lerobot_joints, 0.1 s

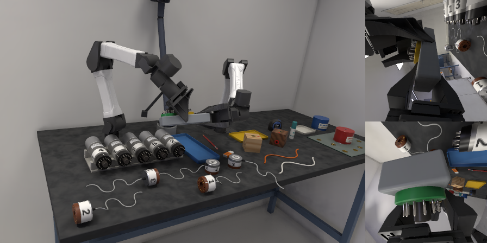R joints 30 -20 115 38 74 -46, 347 -119 202, 48 59 -65, -87 27 -40, 64. L joints 30 18 117 -45 32 66, 366 -66 207, 4 -100 0, 41 1 -91, 39. Camera 1195 -638 541, -81 49 -33, 49 87 10
{"right_j1.pos": 29.6, "right_j2.pos": -20.3, "right_j3.pos": 115.3, "right_j4.pos": 37.5, "right_j5.pos": 74.3, "right_j6.pos": -46.0, "right_grip.pos": 85, "left_j1.pos": 29.7, "left_j2.pos": 18.1, "left_j3.pos": 116.8, "left_j4.pos": -44.9, "left_j5.pos": 31.7, "left_j6.pos": 66.0, "left_grip.pos": 52}

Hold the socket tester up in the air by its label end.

{"right_j1.pos": 29.6, "right_j2.pos": -20.2, "right_j3.pos": 115.3, "right_j4.pos": 37.6, "right_j5.pos": 74.6, "right_j6.pos": -46.2, "right_grip.pos": 71, "left_j1.pos": 29.8, "left_j2.pos": 18.2, "left_j3.pos": 116.7, "left_j4.pos": -45.5, "left_j5.pos": 31.7, "left_j6.pos": 66.3, "left_grip.pos": 32}
